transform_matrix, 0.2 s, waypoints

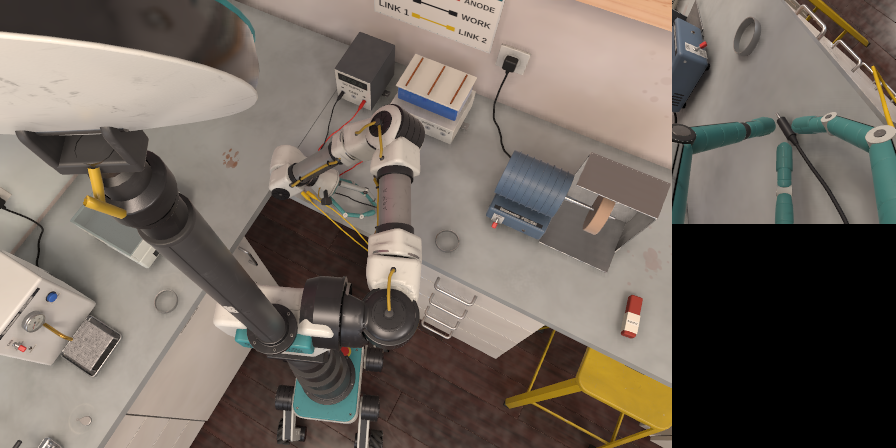R 426 -137 941, -10 -79 -61, 7 60 -80, 18, tips 0 -16 199, 13 7 199, -13 8 200. Base. Camera -176 -207 2282, 37 12 -92, 11 -99 -8
matrix: -0.993 0.070 -0.097 0.426 0.119 0.601 -0.790 -0.137 0.003 -0.796 -0.605 0.941; gripper: 0.018; thumb: 0.000 -0.016 0.199; index: 0.013 0.007 0.199; middle: -0.013 0.008 0.200
base: 0.000 0.000 0.000

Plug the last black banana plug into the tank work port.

matrix: -0.987 0.093 -0.128 0.428 0.158 0.599 -0.785 -0.142 0.004 -0.796 -0.606 0.936
